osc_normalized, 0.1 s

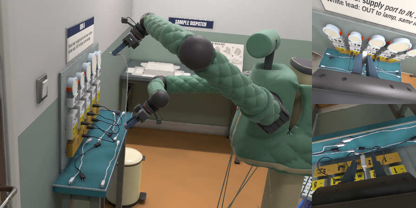R 699 64 887, 70 4 -71, -5 100 0, 42. L 777 65 1242, 71 0 -71, 0 -100 0, 12. Base. Camera 524 1734 1591, 3 -94 -33, -100 -6 8

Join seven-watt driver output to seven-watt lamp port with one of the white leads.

[0.015, 0.002, -0.008, 0.000, 0.000, 0.000, 0.24, 0.000, 0.000, 0.000, 0.000, 0.000, 0.000, 1.00, 0.000, 0.000, 0.000]
